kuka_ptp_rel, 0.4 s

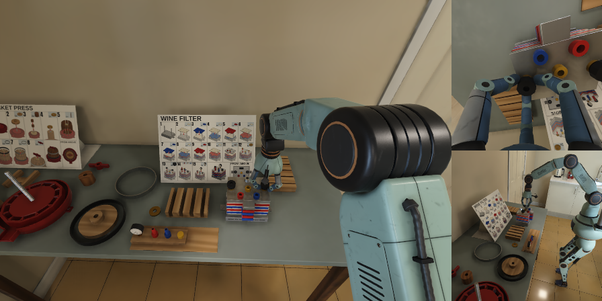R joints -9 36 83 -1 56 -37, 561 85 991, 0 0 -100, 70 72 -1, 25, tips 0 -21 146, 17 12 146, -17 9 146. Torso joints 304. Base. Head 1 40. Camera 56 212 1567, 77 2 -64, 3 -100 0

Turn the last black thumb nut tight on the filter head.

PTP_REL {A1 -0.08, A2 -0.06, A3 0.21, A4 -0.14, A5 -0.54, A6 47.79}
GRIP(10.4)
